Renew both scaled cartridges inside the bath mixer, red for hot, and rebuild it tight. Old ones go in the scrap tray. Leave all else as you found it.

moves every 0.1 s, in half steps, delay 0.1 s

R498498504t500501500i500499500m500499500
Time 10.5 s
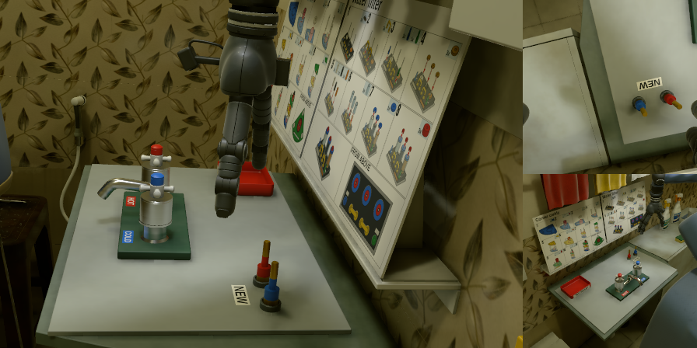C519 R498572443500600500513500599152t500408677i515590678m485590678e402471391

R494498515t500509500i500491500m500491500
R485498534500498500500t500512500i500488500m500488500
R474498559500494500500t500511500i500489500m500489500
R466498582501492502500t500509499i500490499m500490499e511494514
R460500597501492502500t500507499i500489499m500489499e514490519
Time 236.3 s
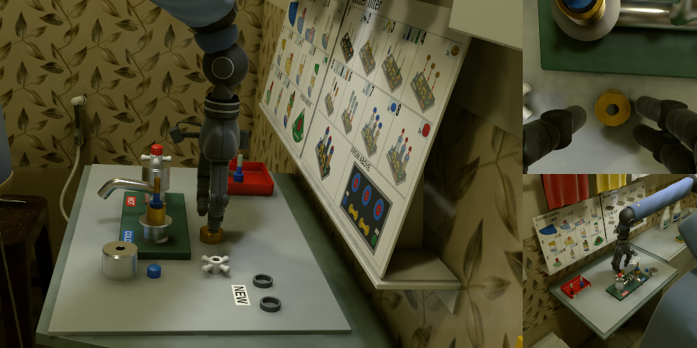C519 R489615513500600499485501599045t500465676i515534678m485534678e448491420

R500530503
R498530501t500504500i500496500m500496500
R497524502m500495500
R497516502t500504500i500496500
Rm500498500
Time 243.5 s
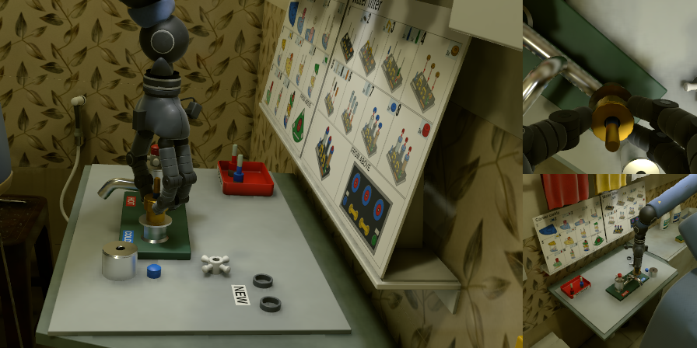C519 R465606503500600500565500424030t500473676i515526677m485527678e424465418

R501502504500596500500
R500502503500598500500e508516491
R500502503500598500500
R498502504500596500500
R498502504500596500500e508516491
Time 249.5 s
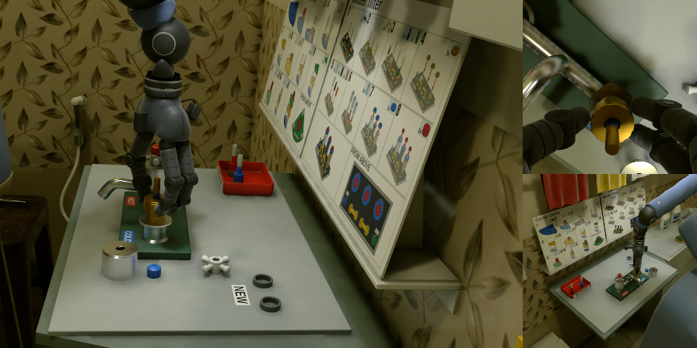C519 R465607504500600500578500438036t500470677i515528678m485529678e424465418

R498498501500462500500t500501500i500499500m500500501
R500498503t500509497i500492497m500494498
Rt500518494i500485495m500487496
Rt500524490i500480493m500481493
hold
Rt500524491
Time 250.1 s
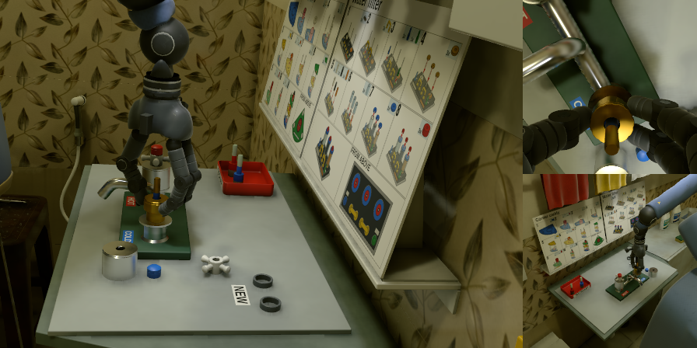C519 R465607503500600499591500460030t500473676i515525678m485527677e423464419

Ri500481494
Rm500482495
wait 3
R500496503
hold
hold
R500496503500514500500
R500496503500534500500
R501496504500562500500e504510492
R501496504500586500500
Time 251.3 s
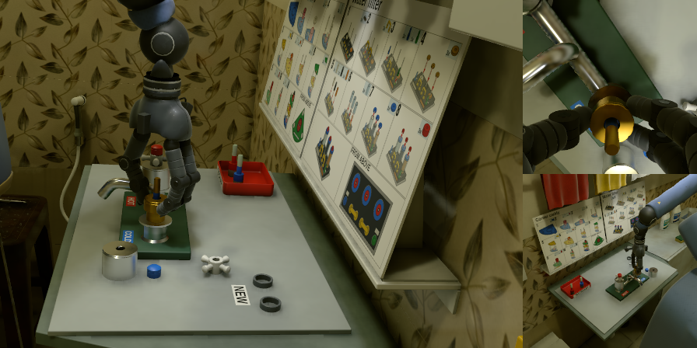C519 R465607503500600499583500445030t500473676i515525678m485526678e424464419

R499496506500598500500e507514490
R501496504500600500500
R501496504499600498500e507514490
R500496503499600498500
R500496503500600500500e506514488
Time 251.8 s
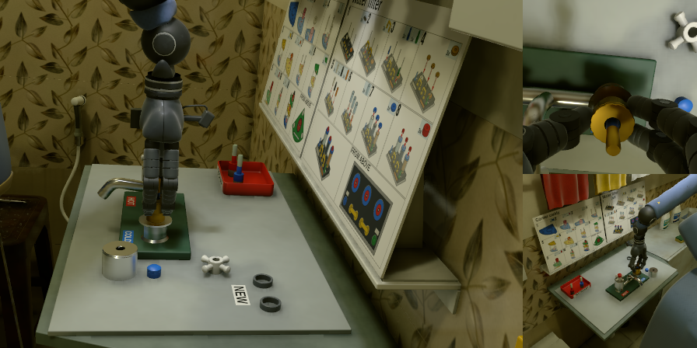C519 R465607504500600499510499401030t500474676i515526678m485527678e426467417

R500496503502600499500
R498496504500600500500e505514486
R498496504500598500500
R498496504499598498500e504514489
R498496504499600498500
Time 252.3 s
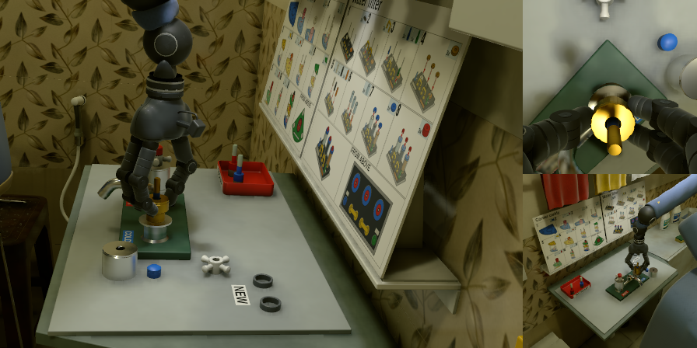C519 R466607503500600499428499431030t500474676i515526678m485527678e427470415

R498496504499600498500e504514489
R498498504502600499500
R498496504500600497500e503512488
R498496504499600498500
R499498506499600498500e506512491
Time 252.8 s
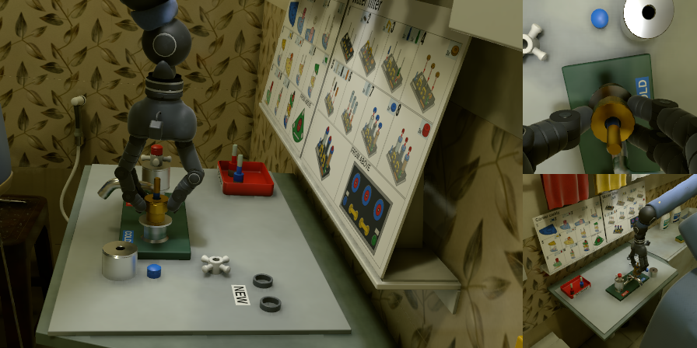C519 R466607503500600499401500515030t500474676i515526678m485527678e428473412

R499496506500600500500
R498496504500600500500e503514488
R499498506499600498500
R498496507499600498500e503512490
R499496506499600498500
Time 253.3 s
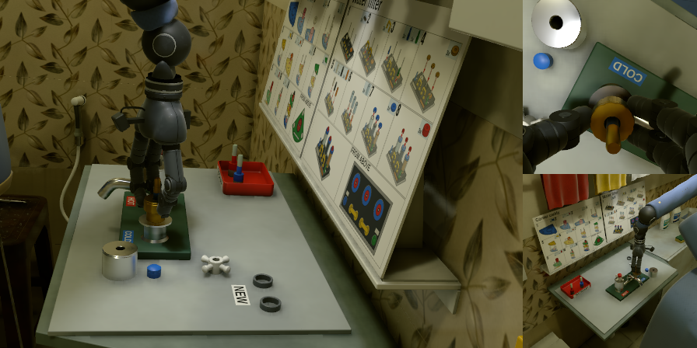C519 R465607502499600499451500587030t500473676i515525678m485526678e430476410

R499498506499600498500e503512490
R499498506499600498500
R499496506499600498500e504510492
R499496506499598498500
R499498506499598498500e504512492
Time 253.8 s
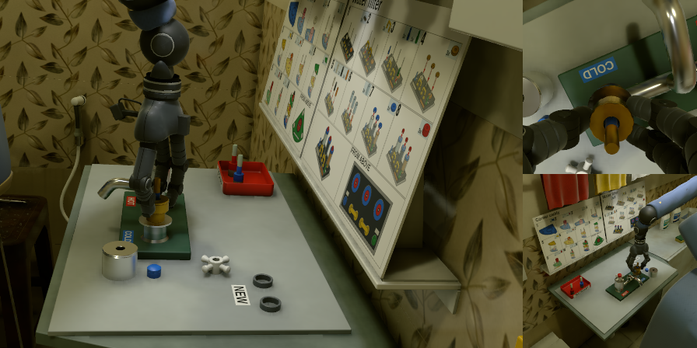C519 R465607503500600500539500592030t500473677i515525678m485526678e431479409

R499496506499600498500
R498496504500582500500t500514495i500490497m500491497e502510493
R498498504500542500500t500501500i500499500m500499500
R498496504500510500500t500499500i500501500m500501500
R498496504500498500500t500498500i500503500m500503500
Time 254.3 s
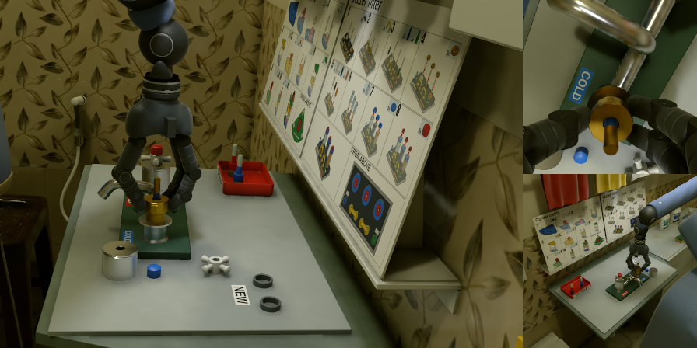C519 R465607503500600500586500551032t500471677i515525678m485526678e432481408

R500498503500478500500t500497500i500504500m500504500
R498498501500442500500t500497500i500504500m500504500
R500498500500416500500e496494501
R500498500500404500500t500498499m500501500
R500496500500404500500t500500499i500502500e494492505
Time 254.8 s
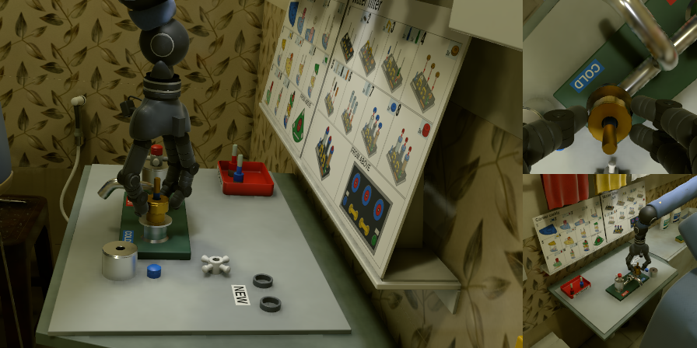C519 R465607503500600500555500584041t500467677i515530678m485531678e431480408

R498498501500404500500
R500496503500404500500e495492504
R500498503500404500500
R500498503500402500500e496492505
R500498503500404500500
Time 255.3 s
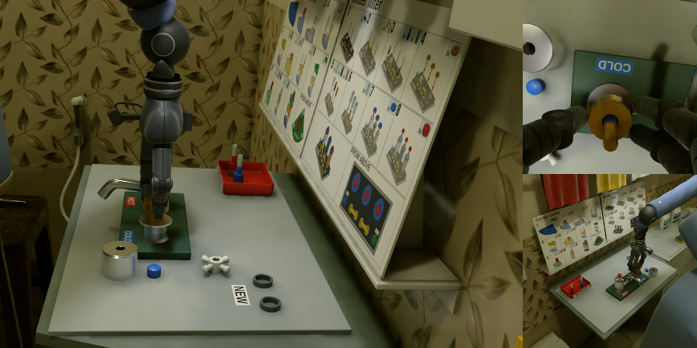C519 R465607503500600500469500595042t500467676i515531679m485531678e430477409

R501496504500404500500e496492505
R501496504500404500500
R500498503500404500500e496492505
R500498503500404500500
R500498503500404500500e495492504
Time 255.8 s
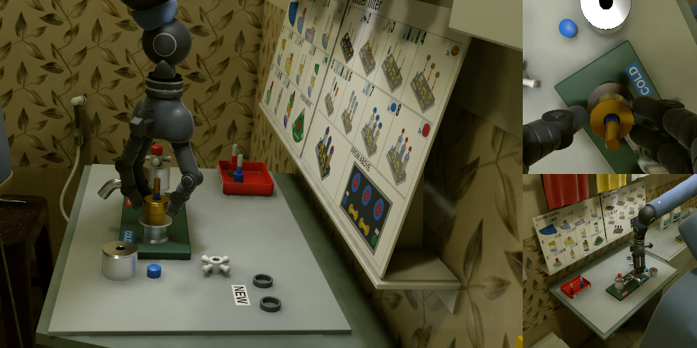C519 R466607503500600500407500536042t500467676i515531679m485531678e429475411

R498498504500404500500
R498496504500404500500e494490505
R498496504500404500500
R498496504500404500500e495490504
R498498504501402502500
